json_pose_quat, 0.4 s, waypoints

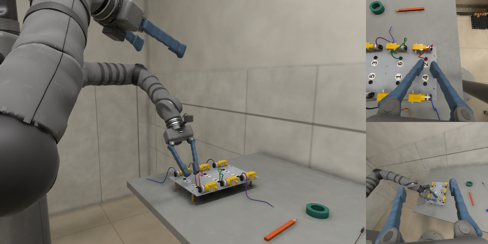R 424 -82 478, 56 75 -35, 75 -64 -17, 124. L 522 89 90, 29 -51 -81, -93 -37 -10, 18. Camera 440 -742 402, 6 98 -17, 100 -7 0
{"right": {"position": [0.424, -0.082, 0.478], "rotation": [0.302, -0.765, -0.301, -0.482], "gripper": 0.124}, "left": {"position": [0.522, 0.089, 0.090], "rotation": [0.132, 0.779, -0.547, 0.276], "gripper": 0.018}}

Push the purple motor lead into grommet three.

{"right": {"rotation": [0.302, -0.766, -0.301, -0.482]}, "left": {"position": [0.572, 0.086, 0.130], "rotation": [0.117, 0.851, -0.463, 0.218]}}
